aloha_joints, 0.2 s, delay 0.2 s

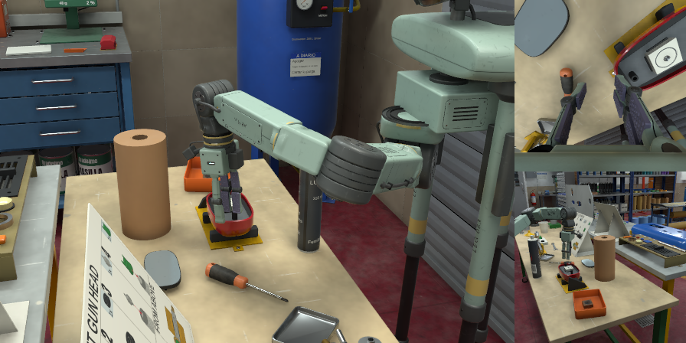R joints -53 105 77 116 69 101 -30, 623 -38 114, -7 8 -99, -58 -81 -3, 46. Torso joints 620. Base. Camera 805 1086 690, -20 -90 -39, -98 21 1
[-0.919, 1.840, 1.338, 2.017, 1.198, 1.762, -0.527, 0.39, 0.620, 0.000, 0.000, 0.000]

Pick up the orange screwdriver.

[-1.019, 1.865, 1.456, 1.951, 1.278, 1.771, -0.213, 0.39, 0.619, 0.000, 0.000, 0.000]
